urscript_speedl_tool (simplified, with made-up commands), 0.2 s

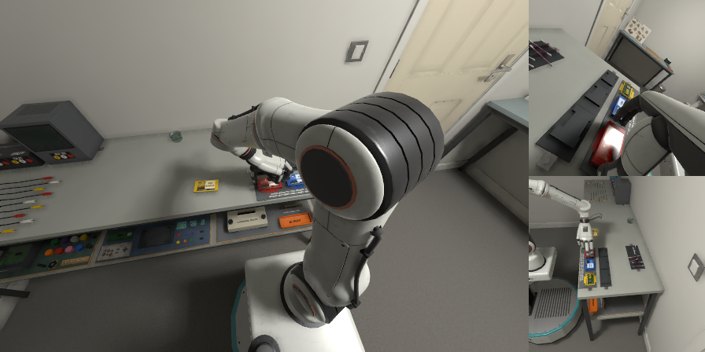R 20 588 463, 0 100 0, 99 0 15, 95, tips 21 9 178, 34 125 179, 9 126 178, -14 58 89, -30 56 80. Base. Camera 636, 0 78 63, 100 0 0

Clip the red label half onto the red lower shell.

speedl(in_tool([0.019, -0.161, -0.040, -0.02, -0.01, 0.04]), a=5)
rq_move(39)
set_thumb([0.001, -0.013, -0.002])
set_index([0.000, 0.011, -0.002])
set_middle([0.000, 0.008, -0.001])
set_ring([0.000, 0.001, 0.002])
set_little([0.000, 0.000, 0.000])
set_base([0.000, 0.000, 0.00])
